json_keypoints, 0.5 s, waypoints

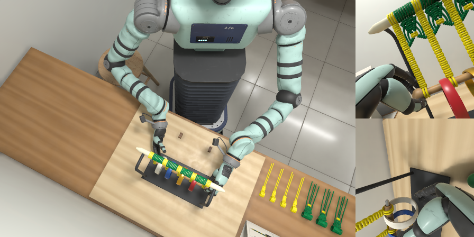R 505 -197 904, 91 31 27, 35 -25 -90, 81, tips 13 -11 103, 18 89 104, 3 89 105. L 617 -23 937, 43 -53 -73, -81 12 -57, 17, tips 13 -24 105, 18 -54 105, 3 -54 105. Base. Camera 659 -131 1895, -30 -1 -95, -1 100 0
{"right": {"points": [395.5, -235.1, 872.2, 487.3, -185.0, 949.7, 522.5, -209.9, 858.8], "thumb": [13.1, -10.6, 103.1], "index": [17.7, 88.9, 104.3], "middle": [3.3, 89.5, 105.5]}, "left": {"points": [565.9, 40.9, 1024.3, 602.2, -20.8, 926.3, 632.7, -25.4, 947.6], "thumb": [12.6, -24.1, 104.5], "index": [18.4, -53.8, 104.6], "middle": [2.9, -54.4, 105.0]}, "base": [0.0, 0.0, 0.000]}

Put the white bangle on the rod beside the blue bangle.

{"right": {"points": [356.4, -256.6, 869.3, 426.6, -179.2, 946.8, 478.6, -212.2, 867.3], "thumb": [13.1, -11.5, 102.9], "index": [18.0, 88.8, 104.3], "middle": [3.2, 89.6, 105.4]}, "left": {"points": [565.7, 40.7, 1024.8, 608.1, -22.0, 931.0, 626.5, -24.7, 943.9], "thumb": [14.7, -39.9, 99.6], "index": [17.5, -43.0, 100.9], "middle": [3.3, -51.1, 103.7]}, "base": [0.2, -0.1, 0.000]}
